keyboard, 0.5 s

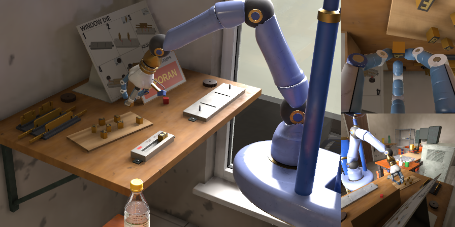R -128 840 1759, -43 86 26, -83 -26 -50, 16, tips 0 -17 146, 15 10 146, -11 6 144. Base. Camera 911, 1 45 89, 100 -2 0

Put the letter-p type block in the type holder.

> d39 r10 s78 q33 x15
